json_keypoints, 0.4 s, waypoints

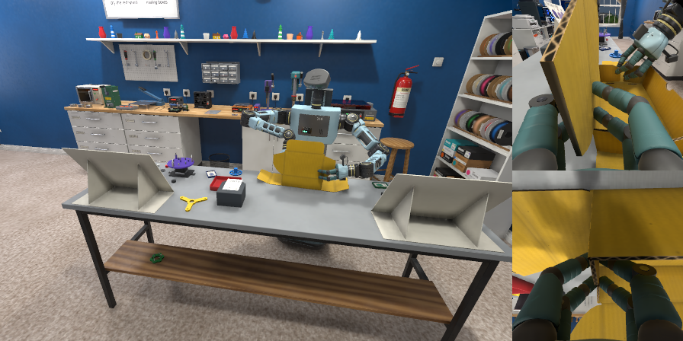R 505 -107 45, 56 2 -83, -5 100 0, 0, tips 18 -7 130, 19 7 130, -19 8 131, -19 -6 131. L 566 92 104, 10 -98 -19, -99 -10 0, 0, tips 19 -1 128, 19 -14 129, -19 -13 129, -19 0 128. Base. Camera 1760 104 637, -87 -26 -42, -30 96 2
{"right": {"points": [438.3, -110.0, 144.9, 505.6, -117.1, 45.3, 504.6, -97.1, 45.2], "thumb": [18.4, -6.8, 130.2], "index": [18.6, 6.9, 130.5], "middle": [-18.6, 7.6, 130.5], "ring": [-18.6, -6.2, 131.0]}, "left": {"points": [553.9, 208.9, 126.4, 556.0, 90.6, 104.0, 575.9, 92.6, 104.0], "thumb": [18.6, -1.0, 127.7], "index": [18.6, -13.9, 129.4], "middle": [-18.6, -12.8, 128.8], "ring": [-18.6, 0.1, 127.7]}, "base": [0.0, 0.0, 0.000]}

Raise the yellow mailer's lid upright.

{"right": {"points": [423.2, -111.2, 127.2, 505.8, -117.2, 39.8, 504.8, -97.2, 39.8], "thumb": [18.7, 1.8, 126.4], "index": [18.6, -7.3, 123.2], "middle": [-18.6, -6.7, 123.4], "ring": [-18.6, 9.5, 122.6]}, "left": {"points": [554.2, 208.7, 120.3, 555.7, 90.4, 98.1, 575.8, 92.4, 97.8], "thumb": [18.8, -14.3, 119.5], "index": [18.6, 13.7, 113.6], "middle": [-17.6, 14.2, 112.8], "ring": [-18.6, -22.0, 112.4]}}
